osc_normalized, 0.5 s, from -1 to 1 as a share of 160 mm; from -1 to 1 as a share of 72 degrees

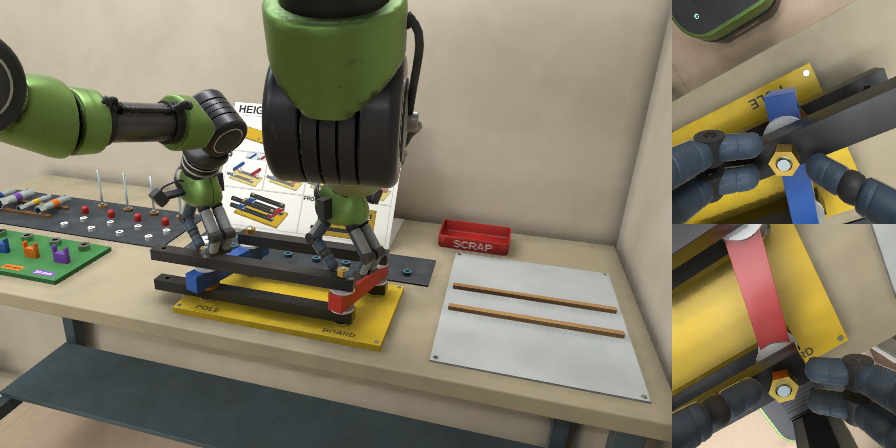R 550 -116 96, -4 -7 -100, -41 -91 8, 27, tips 0 -23 129, 12 22 130, -12 22 131. L 550 124 95, -5 -7 -100, 53 85 -8, 28, tips 0 23 129, 12 -22 131, -12 -22 130. Base. Camera -201 -324 496, 89 26 -38, 29 -96 2

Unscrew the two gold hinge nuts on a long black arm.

[-0.002, 0.000, 0.000, 0.003, -0.003, -0.176, 0.76, 0.000, 0.047, 0.003, 0.000, -0.045, -0.004, 0.000, -0.042, 0.001, -0.004, 0.003, -0.001, 0.004, -0.001, -0.175, 0.75, 0.000, -0.045, 0.000, 0.000, 0.046, 0.001, 0.000, 0.034, 0.000, 0.000, 0.000, 0.000]
